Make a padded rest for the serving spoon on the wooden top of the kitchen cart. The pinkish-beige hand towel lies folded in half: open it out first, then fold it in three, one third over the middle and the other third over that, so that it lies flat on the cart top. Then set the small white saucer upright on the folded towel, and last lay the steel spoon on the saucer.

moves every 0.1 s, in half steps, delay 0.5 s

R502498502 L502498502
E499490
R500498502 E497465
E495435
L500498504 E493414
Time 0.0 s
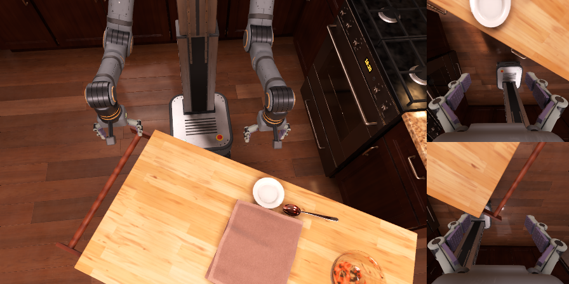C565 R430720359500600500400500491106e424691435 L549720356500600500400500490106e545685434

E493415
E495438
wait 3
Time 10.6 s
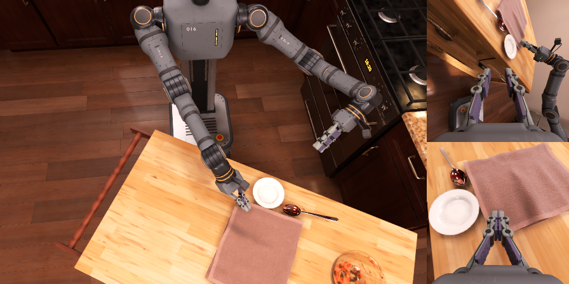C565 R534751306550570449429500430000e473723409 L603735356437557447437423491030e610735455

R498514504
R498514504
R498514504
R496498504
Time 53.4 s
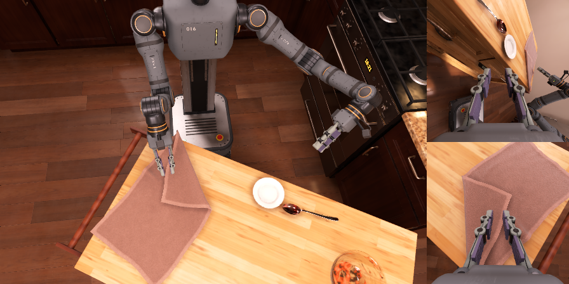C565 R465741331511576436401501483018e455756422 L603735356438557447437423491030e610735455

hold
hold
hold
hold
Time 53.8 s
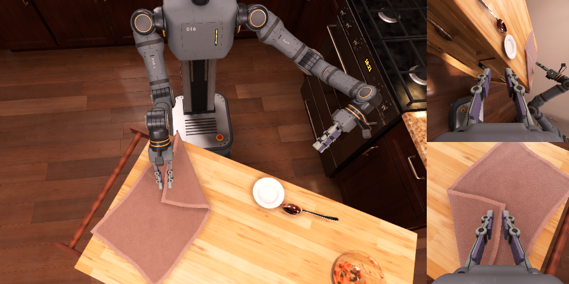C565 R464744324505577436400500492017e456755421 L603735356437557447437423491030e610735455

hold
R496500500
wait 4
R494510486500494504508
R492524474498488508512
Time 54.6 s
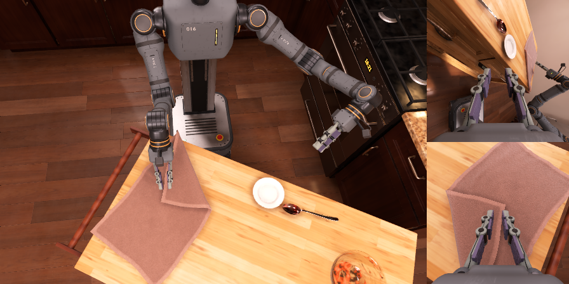C565 R464744324505577436400500492017e455755421 L603735356437557447437423491030e610735455

R490534466498486510500
R492538470498486508500
R492538482
R496536492
R498526498
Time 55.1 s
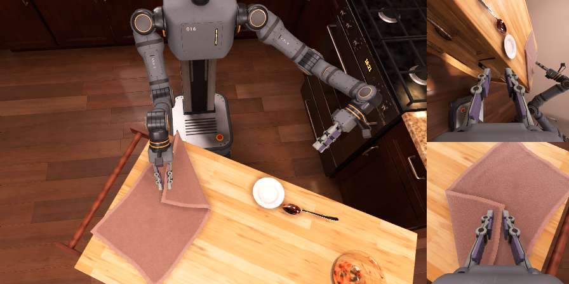C565 R464745323505577436400499491017e454755420 L603735356437557447437423492030e610735455

hold
hold
hold
R498502502500500500470
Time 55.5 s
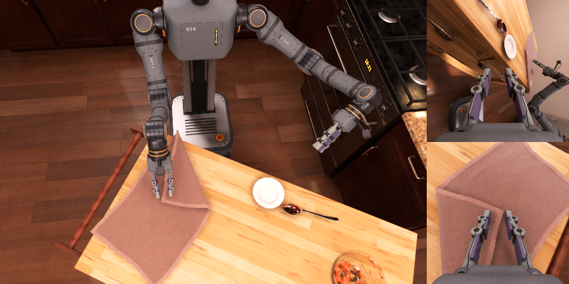C565 R463751318506577436401495484029e452755421 L603735356437557447437423491030e610735455

hold
hold
hold
hold
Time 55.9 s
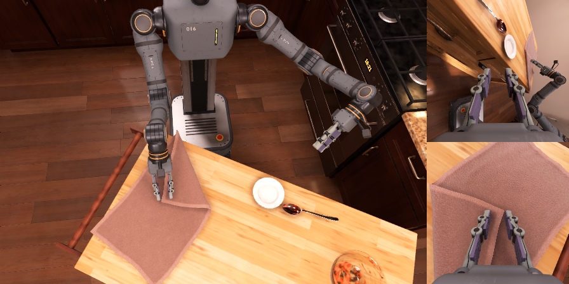C565 R463754318507576436401495484029e452756421 L603735356437557447437423491030e610735455

hold
hold
hold
R500482502500504498500
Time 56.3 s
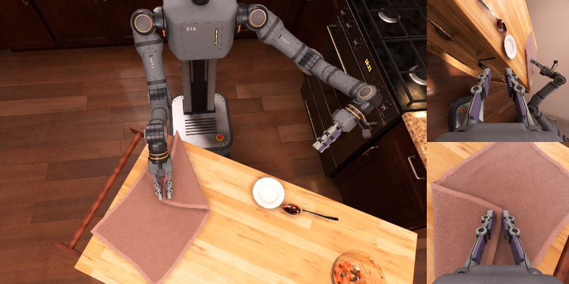C565 R463754318507576436401495484005e452756421 L603735356437557447437423491030e610735455

R502468504500508494500
R504456504502510492500
R504454504502510492500
R504466504
R500482502500504496500
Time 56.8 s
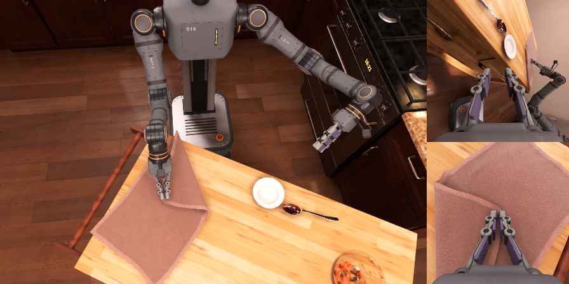C565 R463754318506576436401495484004e452756421 L603735356437557447437423491030e610735455

R498492502
hold
hold
hold
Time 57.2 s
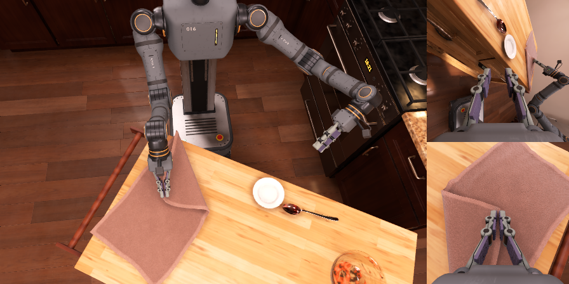C565 R464748318506577436401499489003e453753419 L603735356437557447437423491030e610735455

R512488506500490500500
R524476512498480500500
R542462518498468500500
R554456522498460500500
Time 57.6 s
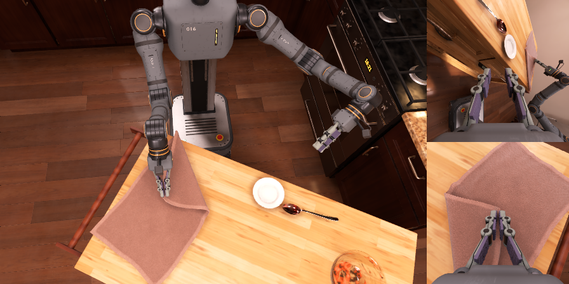C565 R464747318506577436401500490003e453753418 L603735356437557447437423491030e610735455

R564454525498454498500
R570458527498450498500
R574466529498450498500
R576476531498450498500
R578486531498450498500
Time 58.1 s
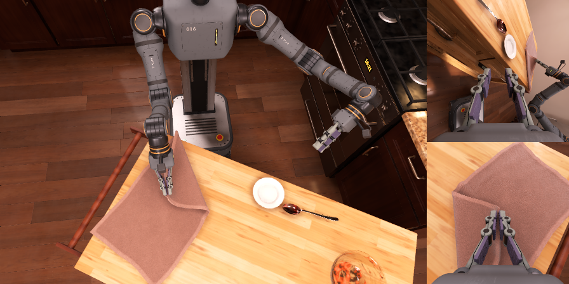C565 R468743320513576437402499479003e454752418 L603735356437557447437423491030e610735455

R578494531498450498500
R578504531498450496500
R578510531496450496500
R578516531496450494500
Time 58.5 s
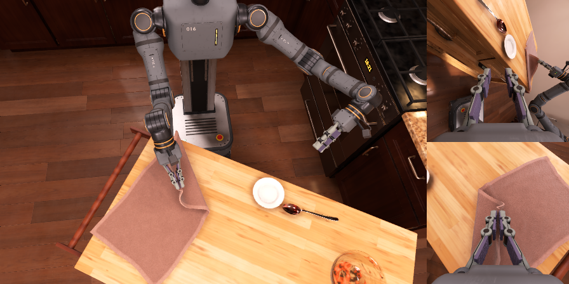C565 R480737324530576441411499454003e457749416 L603735356437557447437423491030e610735455

R578520531496450494500
R576526529498450494500
R574528529498450494500
R572532529498450494500
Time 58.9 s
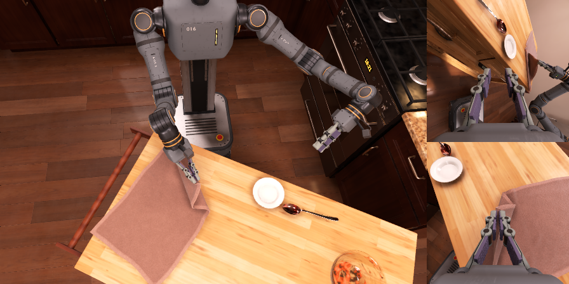C565 R494737329547574452429500430003e460748416 L603735356437557447437423491030e610735455

R570536529496450494500
R568540527498454494500
R566540527498456494500
R558536522498464494500
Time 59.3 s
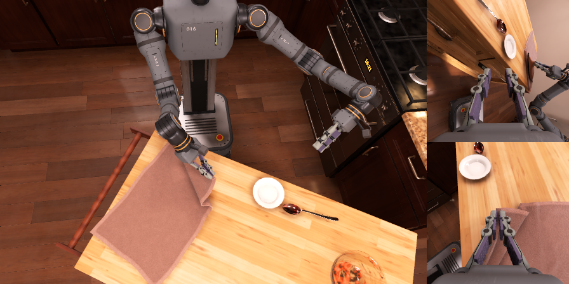C565 R507741333560572466451500413003e463748417 L603735356437557447437423491030e610735455

R546530520498470494522
R528518514
R512508508500490498500
R502500504
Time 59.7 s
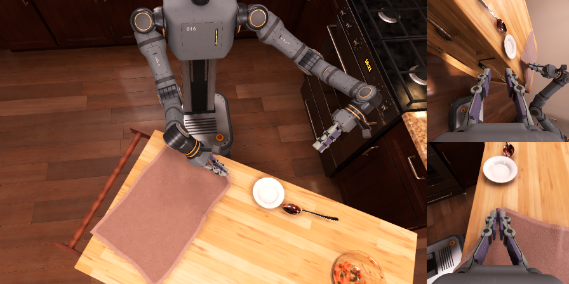C565 R517747337568570481473500404003e465747417 L603735356437557447437423491030e610735455

R494494502500500500517
R480474498500506500500
R462452494500512502500
R432434481500520504500
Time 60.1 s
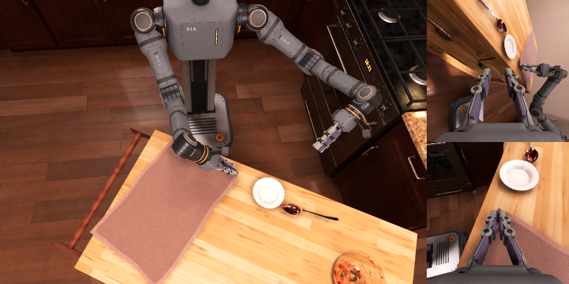C565 R524752339572568491488500401008e466746417 L603735356437557447437423491030e610735455

R404432469500526504500
R380446455500532504500
R368468447502534504500
R362484441502534502500
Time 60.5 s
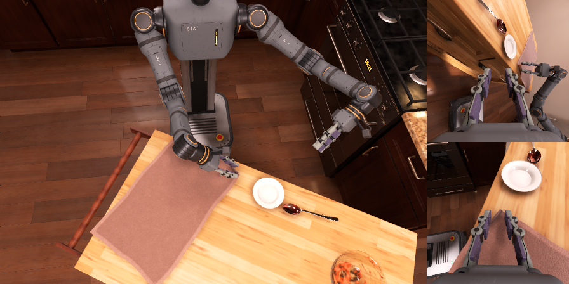C565 R524750339572568491487500401029e466745416 L603735356437557447437423491030e610735455

R362492439500534502500
R360496439500534500500
R360498441498534500500
R360498441498534498500
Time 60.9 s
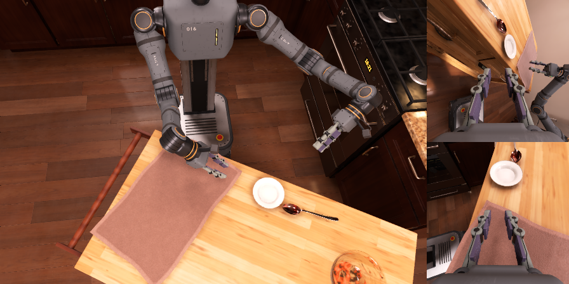C565 R506740332568570479471500404029e457744412 L603735356437557447437423492030e610735455

R360498441498534498500
R358498439496534496500
R360498439496534496500
R358500439494534494500
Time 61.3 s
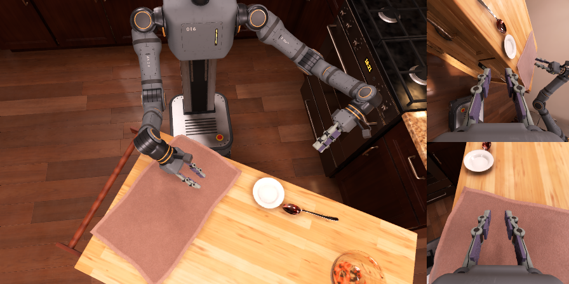C565 R487739324563571469456500410029e443743410 L603735356437557447437423492030e610735455

R360498441492534494500
R358498441490534492500
R360498441490534492500
R358500441488536492500
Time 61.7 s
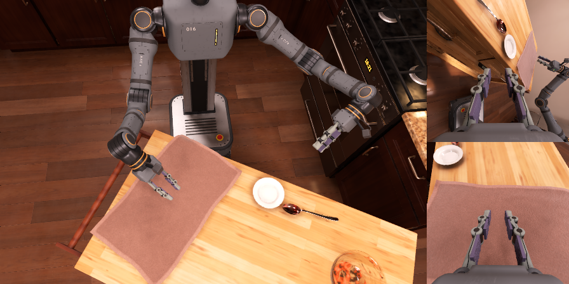C565 R465739314558569457440500420029e430740409 L603735356437557447437423492030e610735455

R360500441486536492500
R362510443484536492500
R370516447482534490500
R390526455484530492500
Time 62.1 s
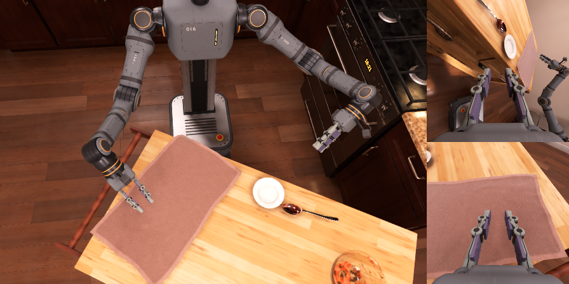C565 R443739304551566445427500432029e420735409 L603735356437557447437423492030e610735455

R414528467486524494500
R448524482
hold
hold
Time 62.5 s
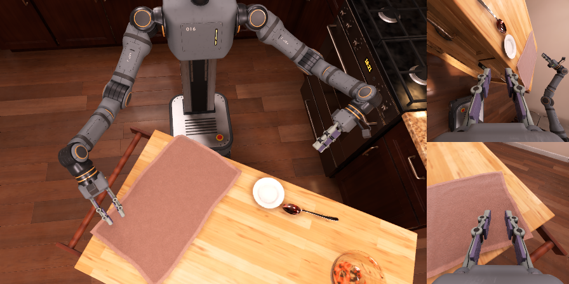C565 R421740294543559431415500447029e413730409 L603735356437557447437423491030e610735455

R500498502498502500500
hold
hold
hold
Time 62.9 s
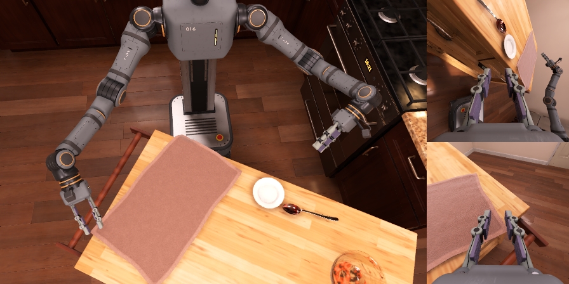C565 R407744288536552423409500458029e411727409 L603735356437557447437423491030e610735455

R506516496502502496500
R510534488504504494500
R512546486504506492500
R510546488
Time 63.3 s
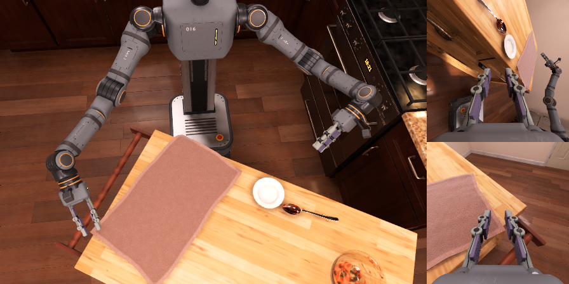C565 R407745288535552422409500459029e411728409 L603735356437557447437423491030e610735455

R506542494502504496500
R502536498
R500524502
R500512502
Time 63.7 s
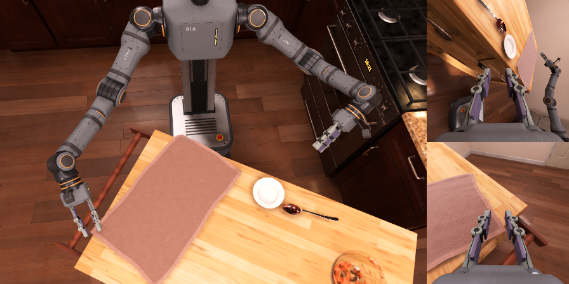C565 R408749286536552422408503460029e413726408 L603735356437557447437423491030e610735455

hold
R500502506500500500500
hold
R500502504500500500470
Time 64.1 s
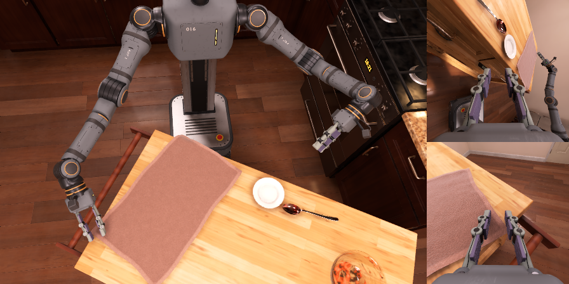C565 R409755285535552422408505461029e414724406 L603735356437557447437423491030e610735455

hold
hold
hold
hold
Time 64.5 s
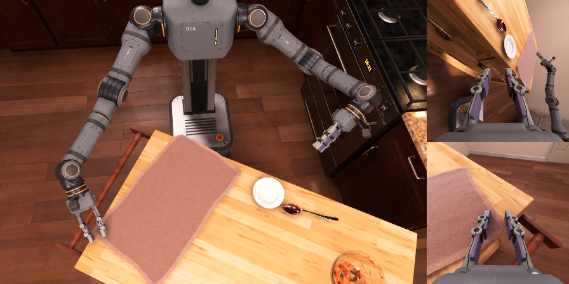C565 R409756284535552422408505461029e414723406 L603735356437557447437423491030e610735455

R498502506
hold
hold
hold
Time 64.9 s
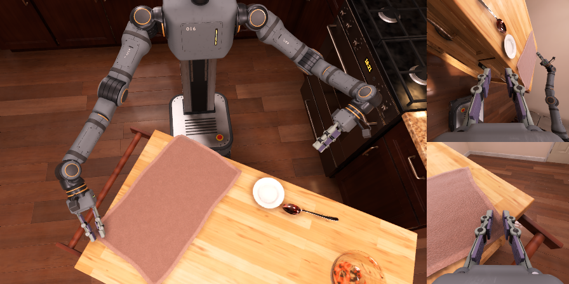C565 R409756284536552422408505461004e414723406 L603735356437557447437423491030e610735455

hold
R504480512504500502500
R510458518508500504500
R520430532512500506500
